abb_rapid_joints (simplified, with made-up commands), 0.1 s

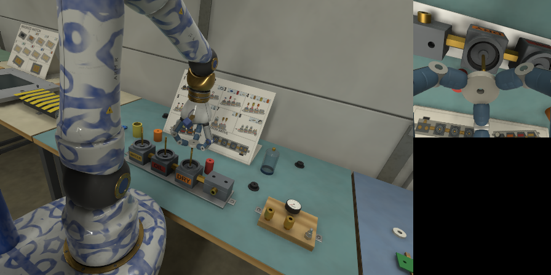R joints -12 -1 -16 126 0 54 -79, 376 -19 146, 0 0 -100, 26 97 0, 32, tips 0 -25 132, 20 11 131, -21 11 131. Torso joints 508. Base. Camera -152 -301 510, 80 36 -48, 47 -87 13
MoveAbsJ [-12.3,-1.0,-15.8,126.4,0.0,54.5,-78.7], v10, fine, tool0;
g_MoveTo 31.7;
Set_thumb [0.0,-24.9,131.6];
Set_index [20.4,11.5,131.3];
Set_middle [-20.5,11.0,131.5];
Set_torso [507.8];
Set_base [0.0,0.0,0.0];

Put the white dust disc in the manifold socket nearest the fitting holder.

MoveAbsJ [-12.3,-0.8,-15.8,126.5,0.2,54.1,-78.8], v10, fine, tool0;
g_MoveTo 17.2;
Set_thumb [0.0,-20.6,129.6];
Set_index [14.7,8.5,128.8];
Set_middle [-14.1,6.6,128.2];
Set_base [0.0,-0.2,0.0];
